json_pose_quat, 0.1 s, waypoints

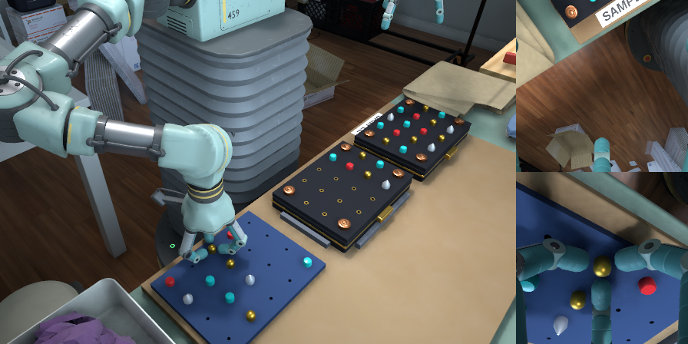R 380 -372 38, 0 0 -100, -1 100 0, 25, tips 0 -21 133, 18 10 133, -18 10 132. L 343 295 305, 0 0 -100, 0 -100 0, 142, tips 0 82 147, 71 -41 147, -71 -41 147. Base. Camera 796 -679 661, -53 55 -64, 72 70 1
{"right": {"position": [0.380, -0.372, 0.038], "rotation": [0.002, 0.005, -1.000, -0.002], "gripper": 0.025, "thumb": [0.000, -0.021, 0.133], "index": [0.018, 0.010, 0.133], "middle": [-0.018, 0.010, 0.132]}, "left": {"position": [0.343, 0.295, 0.305], "rotation": [0.000, 1.000, 0.000, -0.001], "gripper": 0.142, "thumb": [0.000, 0.082, 0.147], "index": [0.071, -0.041, 0.147], "middle": [-0.071, -0.041, 0.147]}, "base": [0.000, 0.000, 0.000]}

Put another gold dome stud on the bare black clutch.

{"right": {"position": [0.380, -0.372, 0.032], "rotation": [0.002, 0.000, -1.000, -0.002], "gripper": 0.009, "thumb": [0.000, -0.013, 0.133], "index": [0.010, 0.006, 0.133], "middle": [-0.010, 0.006, 0.133]}, "left": {"rotation": [0.000, 1.000, 0.000, 0.000]}, "base": [0.000, 0.000, 0.001]}
